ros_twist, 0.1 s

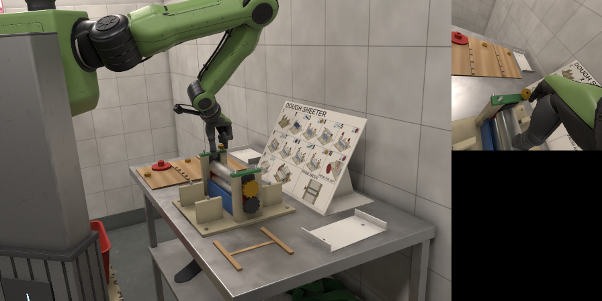R 378 -309 172, 3 -6 -100, 99 -11 4, 49, tips 15 4 124, 12 92 125, 6 43 74, -10 41 66. Base. Camera -809 -663 533, 92 26 -28, 25 -97 -6

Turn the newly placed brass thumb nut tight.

twist: {linear: {x: 0.005, y: 0.051, z: 0.003}, angular: {x: 0.17, y: 0.14, z: 0.21}}
gripper: {position: 0.045}
thumb: {thumb_x: 0.000, thumb_y: 0.000, thumb_z: 0.000}
index: {index_x: 0.010, index_y: -0.004, index_z: 0.002}
middle: {middle_x: 0.000, middle_y: 0.000, middle_z: 0.000}
ring: {ring_x: 0.000, ring_y: 0.000, ring_z: 0.000}
cmd_vel: {linear: {x: 0.000, y: 0.000}, angular: {z: 0.00}}
